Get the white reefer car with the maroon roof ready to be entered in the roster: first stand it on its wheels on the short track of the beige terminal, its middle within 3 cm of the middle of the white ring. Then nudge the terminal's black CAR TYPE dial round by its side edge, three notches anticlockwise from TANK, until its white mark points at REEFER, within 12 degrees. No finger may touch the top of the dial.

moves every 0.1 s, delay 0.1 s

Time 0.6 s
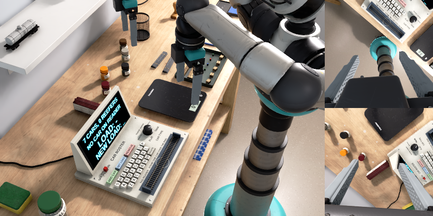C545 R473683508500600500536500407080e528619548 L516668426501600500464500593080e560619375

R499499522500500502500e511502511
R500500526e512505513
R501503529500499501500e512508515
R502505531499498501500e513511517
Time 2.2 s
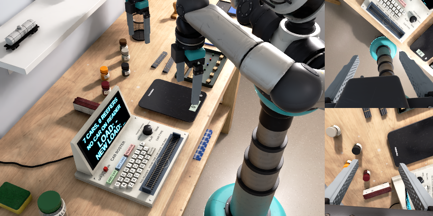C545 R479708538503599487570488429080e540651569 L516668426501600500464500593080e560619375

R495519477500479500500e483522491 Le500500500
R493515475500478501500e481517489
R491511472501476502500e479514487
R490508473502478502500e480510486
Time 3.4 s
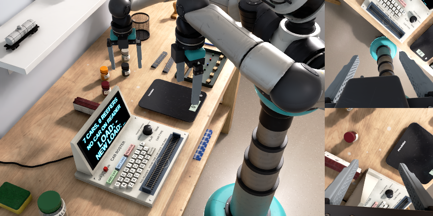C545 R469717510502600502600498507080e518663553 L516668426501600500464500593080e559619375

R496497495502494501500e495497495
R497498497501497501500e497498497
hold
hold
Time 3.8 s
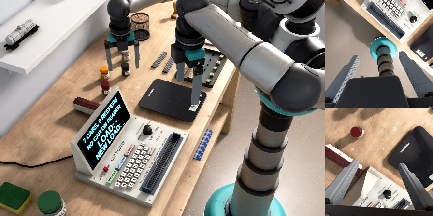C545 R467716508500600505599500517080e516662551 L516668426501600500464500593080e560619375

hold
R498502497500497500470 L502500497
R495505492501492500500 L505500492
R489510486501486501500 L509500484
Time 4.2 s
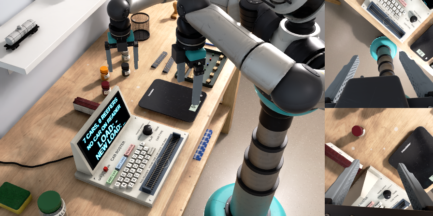C545 R466717507499600505598500520071e516662551 L517668425501600500464500593080e560619375

R484515480502480501500 L513500477
R477520477503473501500 L516500471
R470523476502468502500 L518501469
R466524480502466503500 L517501471e524506481
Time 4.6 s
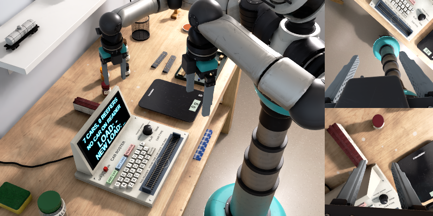C545 R458724498496600508585499552050e510665542 L523667414500600500464500593080e567621367

R465523485502467503500 L514500475e522504485
R466520491502471503500 L510500483
R470517495501477503500 L506500489
R479512498500484502500 L503500495
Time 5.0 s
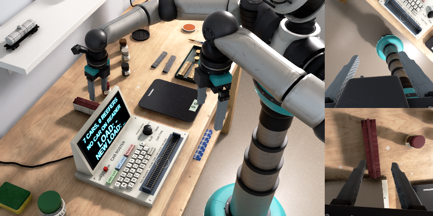C545 R441735492489599507549499587050e503670527 L529668404501600500464500593080e577624359

R487507499500490502500
R493503500
R498501501500499501500
hold
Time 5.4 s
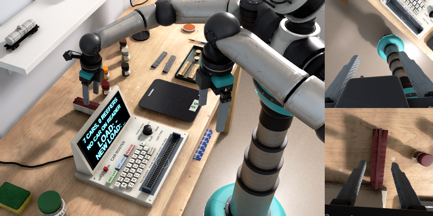C545 R438737492487599506541500591050e502670525 L529668404501600500464500593080e577624359

hold
R500503499500500500500
R500509499
R500516499500499500500
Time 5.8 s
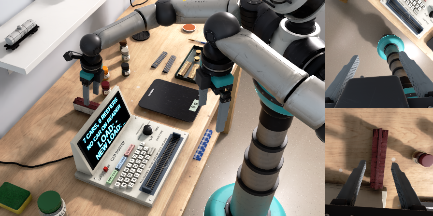C545 R438738491487599506541500591050e502671525 L529668404501600500464500593080e577624359

R500521499
R500522499
R500521499
R500516500
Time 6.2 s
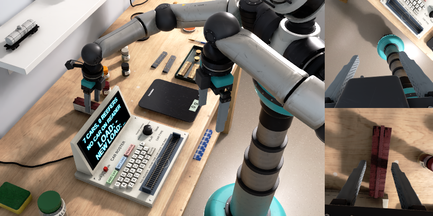C545 R438747491487599506540500592050e503674523 L529668404501600500464500593080e577624359

R500511500
R500505500
hold
hold
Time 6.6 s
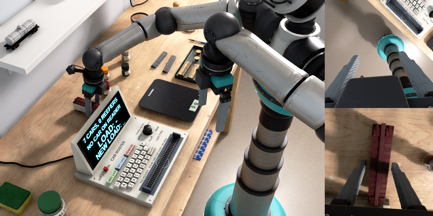C545 R438751491487599505540500592050e503677522 L529668404501600500464500593080e577624359

hold
R500500500500500500479
hold
hold
hold
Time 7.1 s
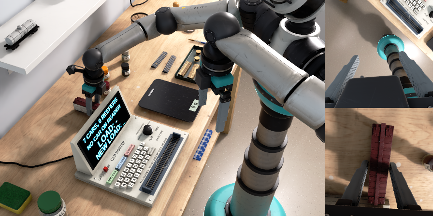C545 R438751491487599506540500592033e503677522 L529668404501600500464500593080e577624359

hold
hold
R500500500500500500495
hold
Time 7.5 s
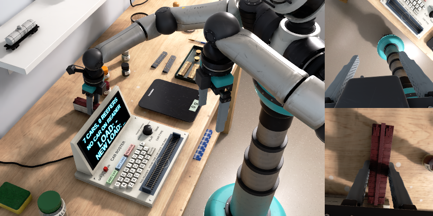C545 R438751491487599505540500592032e503677522 L529668404501600500464500593080e577624359

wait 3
R500495500
R500488501
R500478504
R502471508e500484514
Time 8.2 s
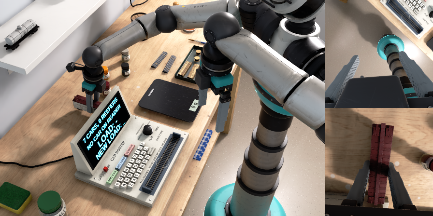C545 R438747492487599506540500592032e503676523 L529668404501600500464500593080e577624359

R506471520
R510474531
R515476535500502499500
R523479532500504499500
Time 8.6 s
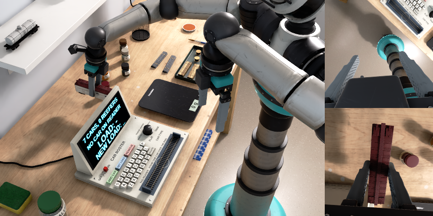C545 R441735502487599506541500591032e505670533 L529668404501600500464500593080e577625359

R536485517500510500500
R549492500500517500500
R555497488500521499500
R556499482500522498500
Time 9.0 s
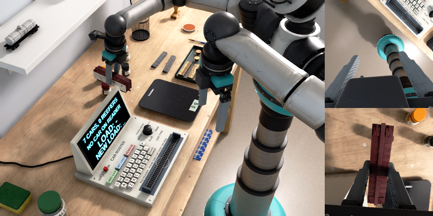C545 R459729507487599508557501582032e514666548 L529668404501600500464500593080e577625359

R553501475500523498500
R549501469500525499500e495502494
R541501462500525499500e486505482
R533501456500526499500e480509472
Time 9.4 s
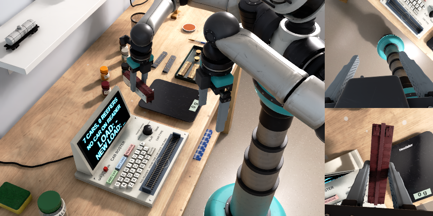C545 R481729495491599512582501557032e516667550 L529668404501600500464500593080e577625359

R524502450500526499500e476513461
R517502447500525499500e476512455
R514502445500525500500
R513502444500526500500
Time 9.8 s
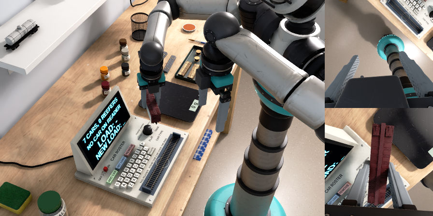C545 R491730473497599514598500522032e506671534 L529668404501600500464500593080e577624359

R513502444499526500500e487507447
R512502444499525500500e490499448
R512502445499525500500e494498448
R511504449500524500500
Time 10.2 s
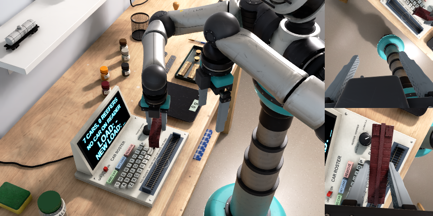C545 R496731449503599514599500483032e500674511 L529668404501600500464500593080e577625359

R509513461500518500500
R505521475499511500500
R502520489499505500500
R501513497
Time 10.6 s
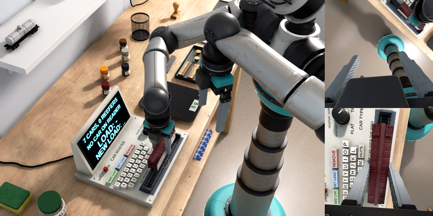C545 R500737434506599513592500460032e501677494 L529668404501600500464500593080e577625359

R501506500
hold
R499500501
hold
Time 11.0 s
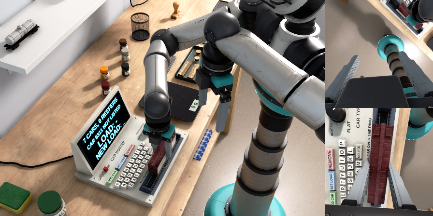C545 R500740433506599513592500460032e502679493 L529668404501600500464500593080e577625359

hold
hold
R501501499501501502500
R503503498502501506500
R504505498503500506500
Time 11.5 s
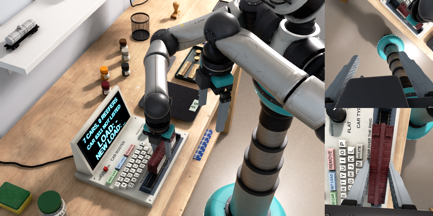C545 R500740433505599513591501459032e502679493 L529668404501600500464500593080e577625359

R502505499
R499506501
R499506501
R500505500
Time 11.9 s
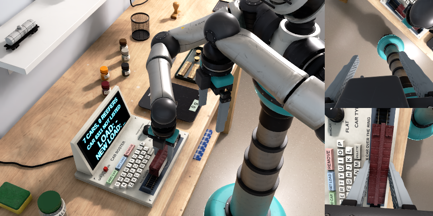C545 R501743433500599516591507459032e502680491 L529668404501600500464500593080e577625359

hold
R501504500
R502503500
R503502500
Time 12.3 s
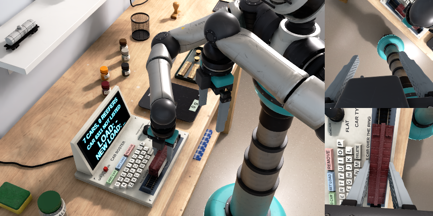C545 R501743433500599516591507459032e502680491 L529668404501600500464500593080e577625359

hold
R502501500499500499500
R502501500499500498500
R501502500498500497500
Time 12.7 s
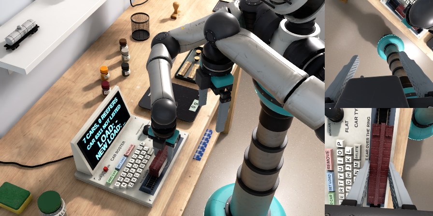C545 R501743433500599516591507460032e502680491 L529668404501600500464500593080e577625359

R500501500498500496500
hold
hold
hold
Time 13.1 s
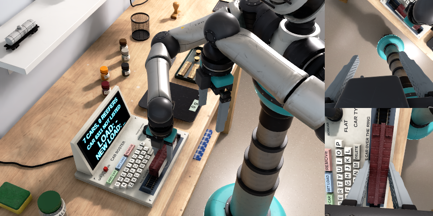C545 R501743433504599514592502460032e502681492 L529668404501600500464500593080e577625359

R501501500500501499516
hold
hold
hold
